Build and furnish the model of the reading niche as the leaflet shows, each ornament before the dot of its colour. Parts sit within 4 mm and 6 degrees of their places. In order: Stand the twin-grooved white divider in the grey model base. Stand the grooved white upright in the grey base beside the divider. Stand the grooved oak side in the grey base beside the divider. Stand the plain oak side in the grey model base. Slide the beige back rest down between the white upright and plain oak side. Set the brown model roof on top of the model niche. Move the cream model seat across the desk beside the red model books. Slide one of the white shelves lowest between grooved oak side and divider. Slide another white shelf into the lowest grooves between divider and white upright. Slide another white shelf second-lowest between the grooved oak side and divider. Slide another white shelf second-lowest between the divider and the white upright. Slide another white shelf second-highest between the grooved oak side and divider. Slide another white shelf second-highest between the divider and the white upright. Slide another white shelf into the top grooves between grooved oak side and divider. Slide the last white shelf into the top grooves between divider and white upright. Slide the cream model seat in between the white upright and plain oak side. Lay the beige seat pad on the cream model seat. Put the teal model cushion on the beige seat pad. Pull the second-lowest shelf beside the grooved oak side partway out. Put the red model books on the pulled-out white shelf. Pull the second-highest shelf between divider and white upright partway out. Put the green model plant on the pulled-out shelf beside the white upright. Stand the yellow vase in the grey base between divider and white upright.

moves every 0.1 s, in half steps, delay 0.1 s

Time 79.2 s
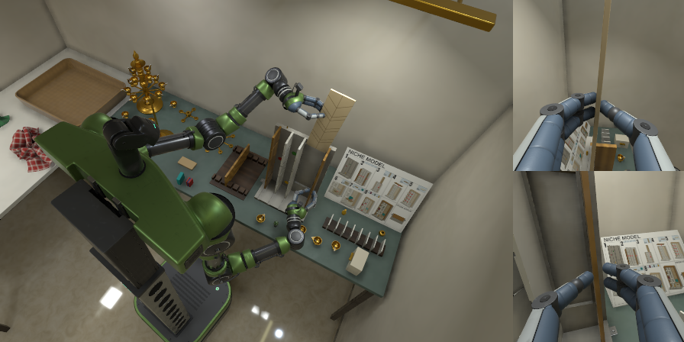C556 R576814431561496579579500439013t500484645i512514647m488514646e475820345 L570718462589504455455503411000t500508645i512491646m488491646e463753461

L484516507496500495500
L484516507496500495500
L483516508494500494500
L485516509
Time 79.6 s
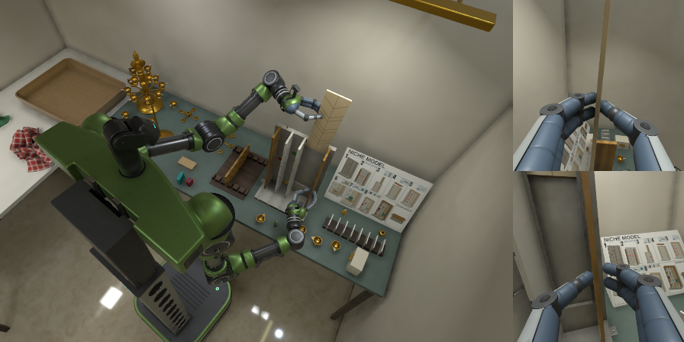C556 R576814431561496579579500439013t500484645i512514647m488514646e475820345 L568720463589501455455502411000t500508645i512491646m488491646e461757461

L486514508495500497500
L490508505
L492506502
L493502500
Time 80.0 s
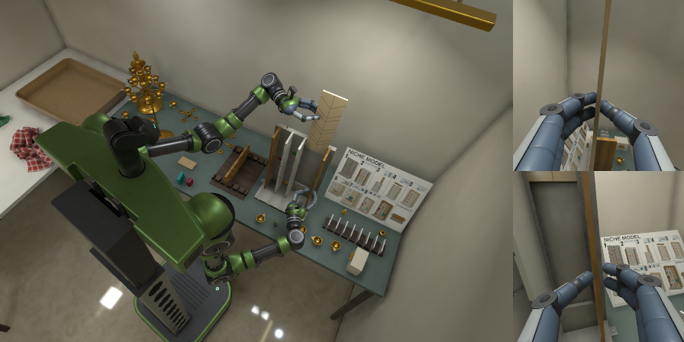C556 R576814431561496579579500439013t500484645i512514647m488514646e475820345 L567722464589499455455500411000t500508645i512491646m488491646e460759461

hold
hold
hold
R493494500493498493500t500492500i500509500m500509500 L496512500
R487492499483494482500 L496526500
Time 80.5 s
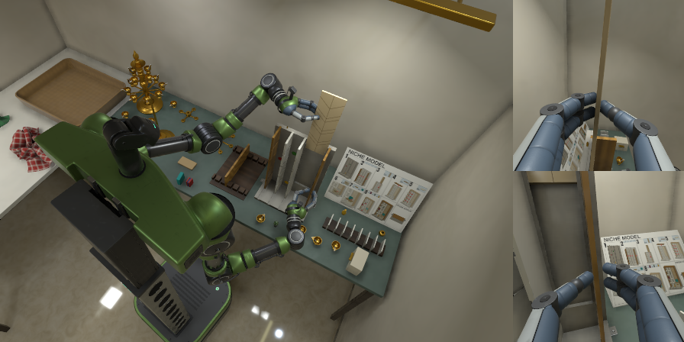C556 R575814431561496579579499439015t500483645i512515647m488515647e475820345 L567723464589499455455500411000t500508645i512491646m488491646e459760461

R480486497471492468500t500493500 L496538500
R477482495461490457500 L496542500
R473480497455488451500i500501500 L496544500
R472480499451486446500 L496544500
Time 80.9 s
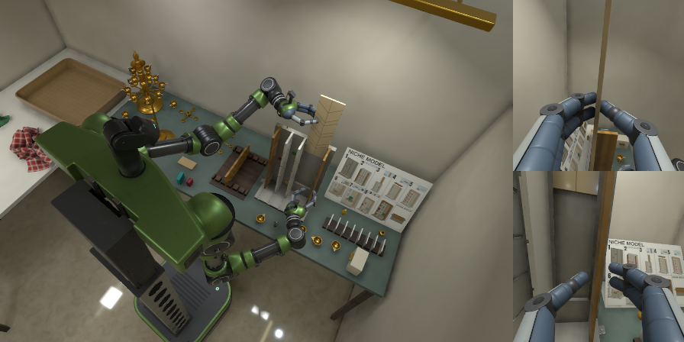C556 R573812431557498582580475445029t500476645i512523647m488523647e475820345 L567729464589499455455500411000t500508645i512491646m488491646e459763461

R475480503451486446500 L496544500498502499500
R478478505450486445500 L496546500
R480478509450486445500 L497544501
R482478510449486447500 L497540501
